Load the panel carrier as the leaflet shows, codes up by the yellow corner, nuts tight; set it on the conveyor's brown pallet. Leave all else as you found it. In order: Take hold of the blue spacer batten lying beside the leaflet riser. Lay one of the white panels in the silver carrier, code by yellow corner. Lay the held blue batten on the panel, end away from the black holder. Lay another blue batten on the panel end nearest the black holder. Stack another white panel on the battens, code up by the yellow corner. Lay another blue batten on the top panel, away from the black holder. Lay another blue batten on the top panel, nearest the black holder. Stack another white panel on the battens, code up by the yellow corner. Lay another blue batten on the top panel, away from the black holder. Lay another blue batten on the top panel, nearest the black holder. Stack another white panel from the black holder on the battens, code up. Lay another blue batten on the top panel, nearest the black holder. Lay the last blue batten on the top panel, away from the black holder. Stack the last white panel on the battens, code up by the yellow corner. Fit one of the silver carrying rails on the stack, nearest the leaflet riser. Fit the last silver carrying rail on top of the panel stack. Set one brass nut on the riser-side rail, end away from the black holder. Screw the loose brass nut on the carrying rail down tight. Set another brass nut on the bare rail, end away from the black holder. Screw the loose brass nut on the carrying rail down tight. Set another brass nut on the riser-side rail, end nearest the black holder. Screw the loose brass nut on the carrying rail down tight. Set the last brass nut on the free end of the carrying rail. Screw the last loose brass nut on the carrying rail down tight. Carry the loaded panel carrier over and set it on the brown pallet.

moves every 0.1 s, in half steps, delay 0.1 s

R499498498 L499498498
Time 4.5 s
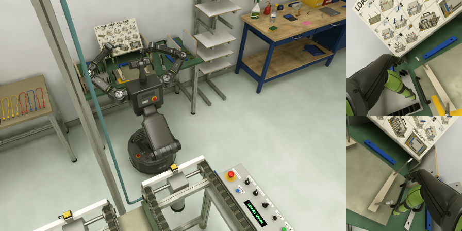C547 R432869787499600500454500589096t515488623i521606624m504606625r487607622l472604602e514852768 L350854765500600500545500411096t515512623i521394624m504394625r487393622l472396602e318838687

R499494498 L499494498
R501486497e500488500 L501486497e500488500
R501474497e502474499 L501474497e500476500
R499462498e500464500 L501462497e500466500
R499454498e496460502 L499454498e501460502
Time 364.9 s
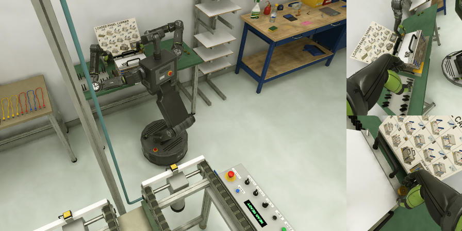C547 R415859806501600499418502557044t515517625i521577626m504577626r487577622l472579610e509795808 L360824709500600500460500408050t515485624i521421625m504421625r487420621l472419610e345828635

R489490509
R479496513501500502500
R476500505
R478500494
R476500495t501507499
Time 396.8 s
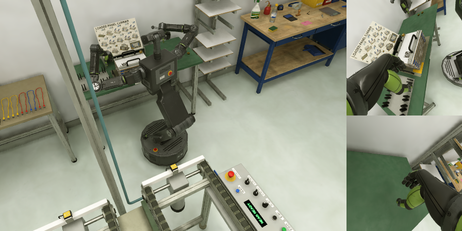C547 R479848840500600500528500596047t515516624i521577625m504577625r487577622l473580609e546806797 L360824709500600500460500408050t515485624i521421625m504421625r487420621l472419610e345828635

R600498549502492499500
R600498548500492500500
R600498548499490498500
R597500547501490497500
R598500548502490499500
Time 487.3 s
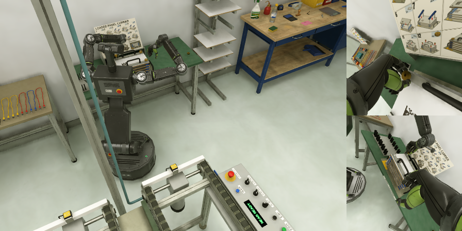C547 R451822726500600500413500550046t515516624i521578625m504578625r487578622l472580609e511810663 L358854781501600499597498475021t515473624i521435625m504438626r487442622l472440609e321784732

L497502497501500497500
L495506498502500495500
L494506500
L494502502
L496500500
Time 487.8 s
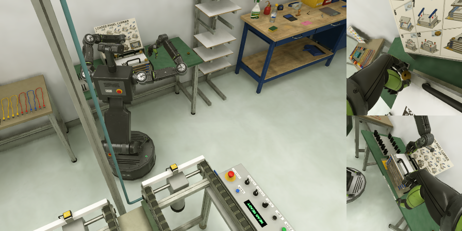C547 R451822726500600500413500550046t515516624i521578625m504578625r487578622l472580609e511810663 L357855781504600500597496475021t515473624i521435625m504438625r487442622l472440609e320785732

L494498496
L495498493t502489497
L500500494
L505500496
L506498498
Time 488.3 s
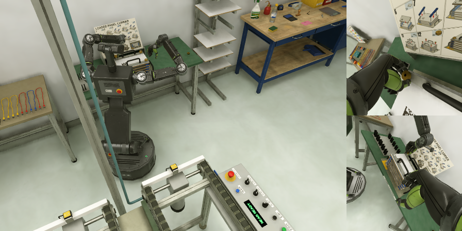C547 R451822726500600500413500550046t515516624i521578625m504578625r487578622l472580609e511810664 L357856780504600500597497475021t516472624i521435625m504438626r487442622l472440609e320785732

L503498501
L500498504
L497498503
L494498502
L496500500
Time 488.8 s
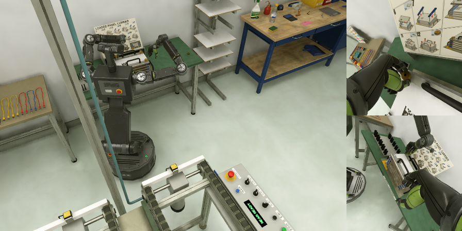C547 R451822726500600500413500550046t515516624i521578625m504578625r487578622l472580609e511810663 L357856781503600500597497475021t516472624i521434626m504438626r487442622l472440609e320785732

L497500497
hold
hold
hold
L499502498
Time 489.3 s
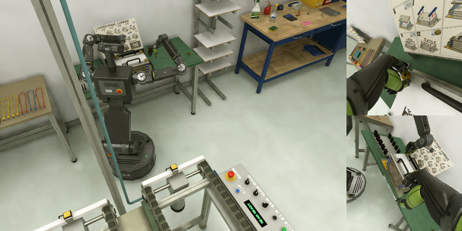C547 R451822726500600500413500550046t515516624i521578625m504578625r487578622l472580609e511810664 L357856781504600500597497475021t516472624i521434625m504438626r487442622l472440609e320785732

L497506499
L497508499
L497506499
L497508499
L497508499
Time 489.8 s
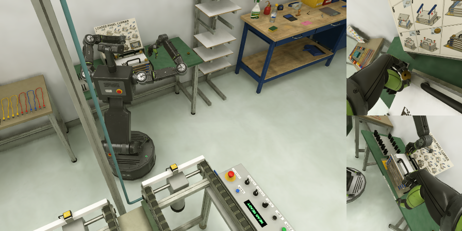C547 R451822726500600500413500550046t515516624i521578625m504578625r487578622l472580609e511810664 L357858781504600500597497475021t516472624i521435625m504438626r487442622l472440609e320786733

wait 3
Lt500494499i500503499m500502499
Lt499500500i500501500m500501500
Lt500502500i500498500m500498500r500498500l500498500
Lt500504500i500496500m500495500r500495500l500495500
Lt500509500i500489500m500488500r500484500l500484500
Lt500509500m500485500r500486500l500485500
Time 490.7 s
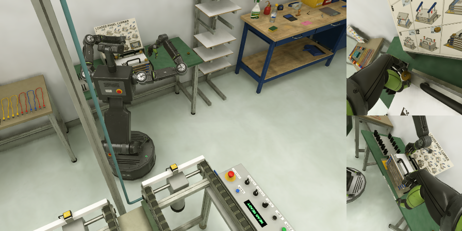C547 R451822726500600500413500550046t515516624i521578625m504578625r487578622l472580609e511810664 L357859781504600500597497475028t515476624i521432625m504435625r487438622l472437609e320786733

Lt500505500i500494500m500491500r500489500l500488500
Lr500494500l500494500
hold
hold
L499498498501500502500
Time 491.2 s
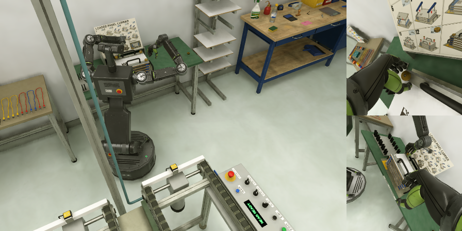C547 R451822726500600500413500550046t515516624i521578625m504578625r487578622l472580609e511810663 L357859781504600500597497475044t515483624i521424625m504423625r487423622l472421609e320786733

L499498498500500506500
L491498499500500506500
L477498503e497494497
L470498500
L474498489
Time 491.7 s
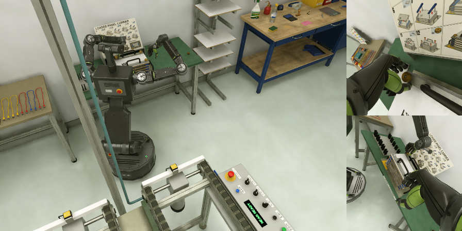C547 R451822726500600500413500550046t515516624i521578625m504578625r487578622l472580609e511810664 L355859781500600500597500475046t515484625i521424625m504423625r487423622l472421609e319785732

L476498484
L473498487t498493500
L469498498t498491499
L469498508t500489499
L475498519t503488499
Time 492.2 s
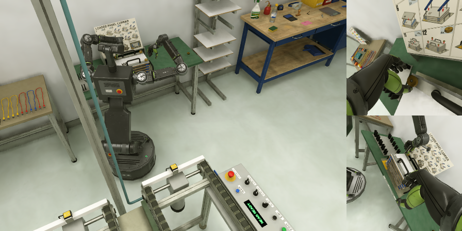C547 R451822726500600500413500550046t515516624i521578625m504578625r487578622l472580609e511809664 L349859779500600500597500475050t511488624i521424625m504423625r487423622l472421609e314784731

L487498525t506489500
L498498527t508492500
L510500524t509498500
L518500518t508502501
L525500509t506506501
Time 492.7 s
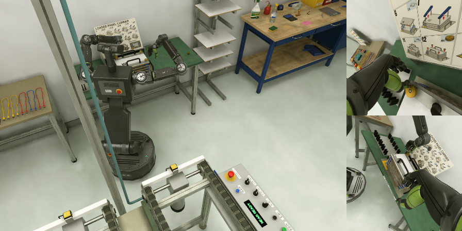C547 R451822726500600500413500550046t515516624i521578625m504578625r487578622l472580609e511810664 L347859785500600500597500475034t515473623i521424625m504423625r487423622l472421609e316787732

L527500497t504509501e519514509
L525500487t501511501e510516509
L518500480t497512501
L510500472t495511501
L500498470t493509501
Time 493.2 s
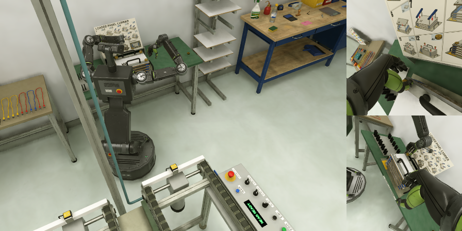C547 R451822726500600500413500550046t515516624i521578625m504578625r487578622l472580609e511810663 L353859784500600501597500475043t523481624i521424625m504423625r487423622l472421609e318788734

L490498472t491505501
L480498478t490500500
L473498487t492496500
L471500499t496495499
L473500509t499493500
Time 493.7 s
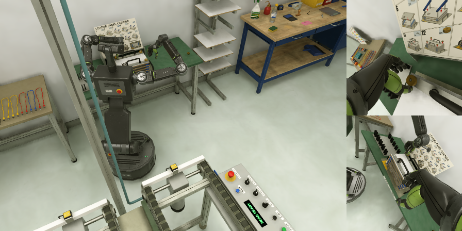C547 R451822726500600500413500550046t515516624i521578625m504578625r487578622l472580609e511810664 L350859779500600501597500475051t511490625i521424625m504423625r487423622l472421609e313787732

L480500515t502493500
L488498522t505491500
L495498526t509492500
L507498527t512493500
L519500520t513499501
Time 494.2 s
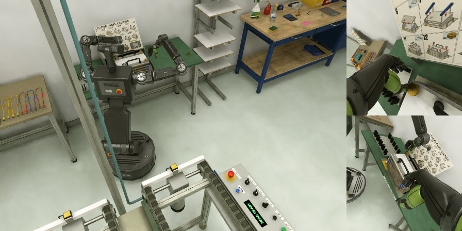C547 R451822726500600500413500550046t515516624i521578625m504578625r487578622l472580609e511810664 L346859783500600500597500475039t507478623i521424625m504423625r487423622l472421609e313789733

L528500510t511504501
L530500499t508507501
L527500487t503509501
L519500479t499510501
L512500471t496510501
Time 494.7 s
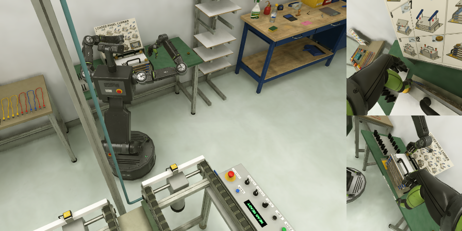C547 R451822726500600500413500550046t515516624i521578625m504578625r487578622l472580609e511810663 L352859785500600500597500475039t523477624i521424625m504423625r487423622l472421609e318790734

L500498470t494509501
L490498472t492506501e491488493
L482498477t491501500
L475500487t490496500
L471500497t492493499
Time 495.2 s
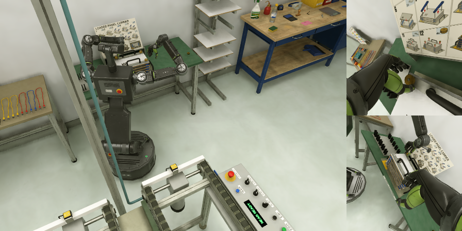C547 R451822726500600500413500550046t515516624i521578625m504578625r487578622l472580609e511810663 L352859779500600501597500475054t518492625i521424625m504423625r487423622l472421609e314787732

L471500508t494490499
L476498516t499488499
L486498523t503488500
L497498525t507489500
L508498525t510493501
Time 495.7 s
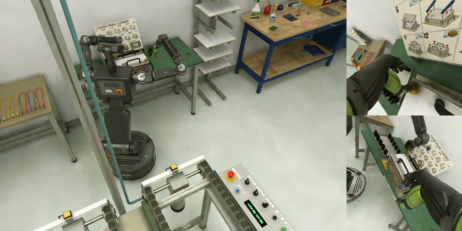C547 R451822726500600500413500549046t515516624i521578625m504578625r487578622l472580609e511810664 L346859782500600500597500475042t506481623i521424625m504423625r487423622l472421609e312789733

L518500518t511499501
L525500509t510504501
L530500499t507507501
L528500489t504510502
L521500478t500512502
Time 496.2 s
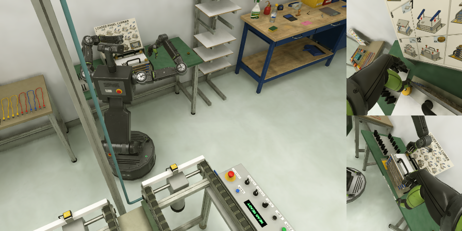C547 R451822726500600500413500550046t515516624i521578625m504578625r487578622l472580609e511810663 L351859786500600500597500475034t520473623i521424625m504423625r487423622l472421609e317790734

L512500471t496512501
L500500470t494511500
L490498470t492507500e489488494
L482498477t490501500e486488493
L475498487t490496500
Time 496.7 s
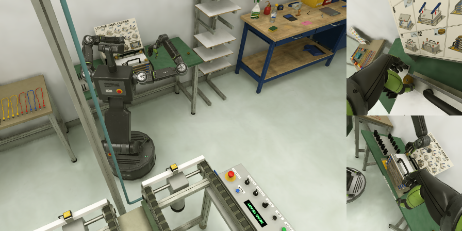C547 R451822726500600500413500550046t515516624i521578625m504578625r487578622l472580609e511810663 L353859780500600501597500475053t520491625i521424625m504423625r487423622l472421609e315787733

L471500497t492493500
L471500508t496490499
L478500509t500489499
L488498507t504488500
Lt506490500
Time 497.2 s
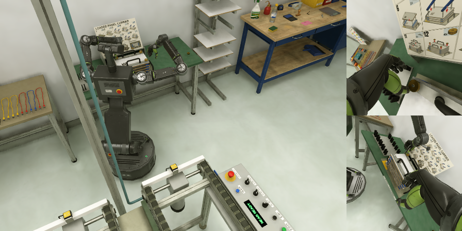C547 R451822726500600500413500550046t515516624i521578625m504578625r487578622l472580609e511810664 L347859780500600500597500475047t508486624i521424625m504423625r487423622l472421609e311788732

Lt507493500
Lt508496500
Lt508498500
Lt508500501
Lt507502501
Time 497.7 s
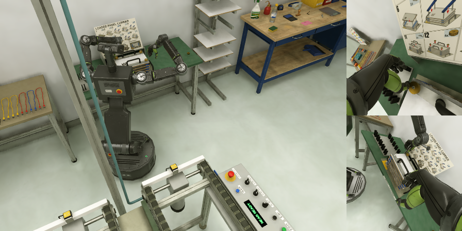C547 R451822726500600500413500550046t515516624i521578625m504578625r487578622l472580609e511810664 L346859780500600500597500475038t513477623i521424625m504423625r487423622l472421609e311788732

L501498508t506504501
L499498520t506505501
L505498524t506507501
L515500520t506508501
L522500512t504509501
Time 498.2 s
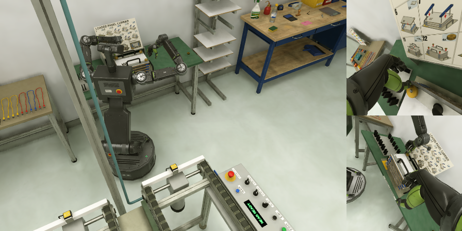C547 R451822726500600500413500550046t515516624i521578625m504578625r487578622l472580609e511810664 L346859784500600500597500475038t517476624i521424625m504423625r487423622l472421609e313789733

L528500504t501510501
L528500495t499510500
L524500484t496510500
L518498475t494508500
L508498473t494503500
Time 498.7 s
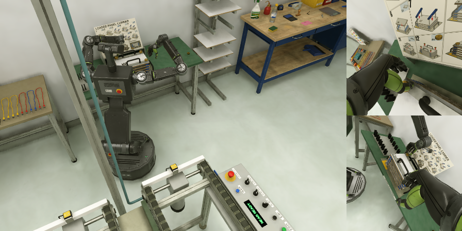C547 R451822726500600500413500550046t515516624i521578625m504578625r487578622l472580609e511810663 L353859784500600500597500475049t520487624i521424625m504423625r487423622l472421609e318790734

L496498474t494500500
L486498477t497496500e489488494
L478498483t498494500
L473498492t499492500
L472498501t501492500
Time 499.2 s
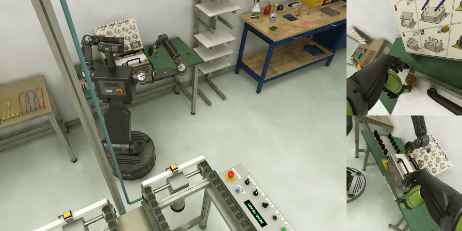C547 R451822726500600500413500550046t515516624i521578625m504578625r487578622l472580609e511809664 L351859779500600500597500475051t513490625i521424625m504423625r487423622l472421609e313787733

L472500511t502490499
L478500520t504489499
L485498528t507489499
L499498529t509492500
L513500525t509498501
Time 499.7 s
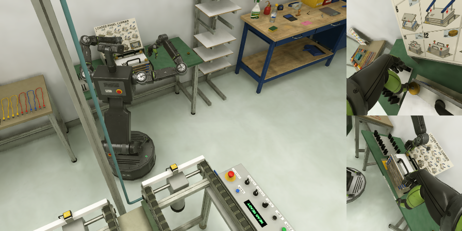C547 R450822726500600500413500549046t515516624i521578625m504578625r487578622l472580609e511809664 L346859783500600500597500475038t511477623i521424625m504423625r487423622l472421609e312789733

L524500516t507502501
L526498505t504505501
L526498494t502508501
L522498485t499510501
L516500476t496511501
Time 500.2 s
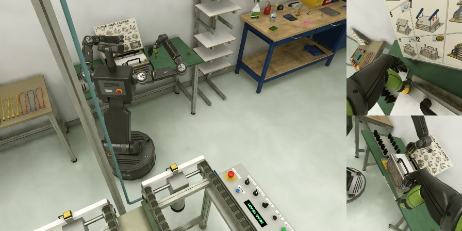C547 R451822726500600500413500550046t515516624i521578625m504578625r487578622l472580609e511810663 L352859786500600500597500475036t522474623i521424625m504423625r487423622l472421609e317790734

L511500469t493512501
L500500468t491511501e498488494
L487500469t489508501
L476498478t490502500
L469498489t493498500
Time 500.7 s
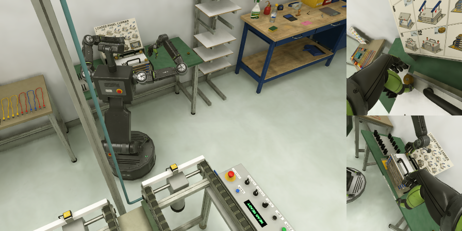C547 R451822726500600500413500550046t515516624i521578625m504578625r487578622l472580609e511810663 L352860779500600501597500475051t515489625i521424625m504423625r487423622l472421609e315787733

L471500503t499495500
L475500513t502494500
L482498520t505494500
L489496526t507492500
L499498529t511492500
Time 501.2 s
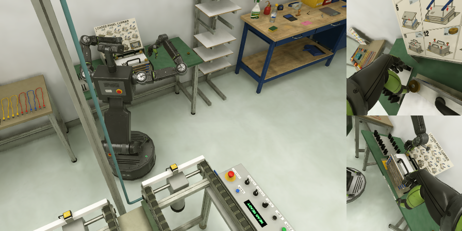C547 R451822726500600500413500550046t515516624i521578625m504578625r487578622l472580609e511810664 L346860781500600500597500475047t506485624i521424625m504423625r487423622l472421609e311788733

L511500528t513496500
L523500523t516498500
L532502515t517504501
L534502499t509508501
L526498485t503507501
